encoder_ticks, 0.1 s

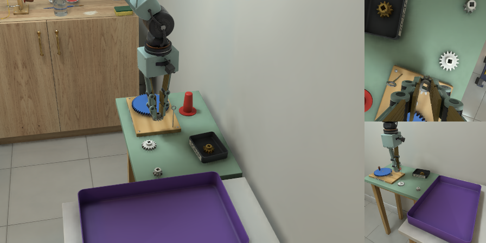R joints -6 54 89 0 37 83, 905 84 913, 2 0 -100, -98 -21 -2, 20. Torso joints 220. Camera 610 -1240 1830, 23 78 -58, 97 -25 5
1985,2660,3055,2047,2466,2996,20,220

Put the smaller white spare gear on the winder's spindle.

1954,2661,3027,2050,2505,2986,0,219
